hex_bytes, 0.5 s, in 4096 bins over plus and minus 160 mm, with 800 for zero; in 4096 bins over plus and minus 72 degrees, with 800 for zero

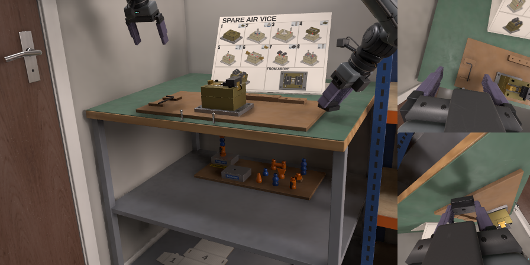R 348 290 1067, -41 80 43, -80 -9 -60, 50. L -165 119 1325, 16 93 34, 91 0 -41, 94. Base. Camera 341, -2 32 95, 100 6 0

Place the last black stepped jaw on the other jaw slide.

3D0A6980880A85775293D800800800800800800000800800800
